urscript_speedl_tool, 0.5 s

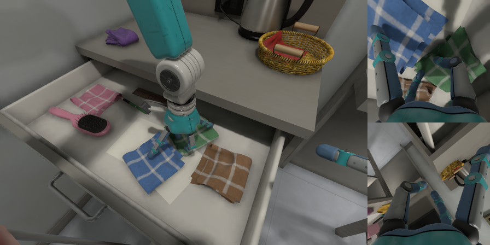R 251 174 84, 24 61 75, 18 -79 58, 16, tips 0 -15 123, 96 0 109, 0 15 123, -96 0 108. L -3 390 275, 1 100 -2, -52 2 85, 30, tips 0 21 123, 93 0 111, 0 -21 123, -94 0 110. Base. Head 31 49. Camera 412, 0 75 66, 100 0 0

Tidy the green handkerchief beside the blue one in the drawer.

speedl(in_tool([0.000, 0.000, 0.000, 0.00, 0.00, 0.00]), a=5) # right
rq_move(222) # right
set_thumb([0.000, 0.000, 0.000]) # right
set_index([0.000, 0.000, 0.000]) # right
set_middle([0.000, 0.000, 0.000]) # right
set_ring([0.000, 0.000, 0.000]) # right
speedl(in_tool([0.000, 0.000, 0.008, 0.00, 0.00, -0.02]), a=5) # left
rq_move(195) # left
set_thumb([0.000, 0.000, 0.000]) # left
set_index([0.000, 0.000, 0.000]) # left
set_middle([0.000, 0.000, 0.000]) # left
set_ring([0.000, 0.000, 0.000]) # left
set_base([0.000, 0.000, 0.000])
set_head([0.00, 0.00])
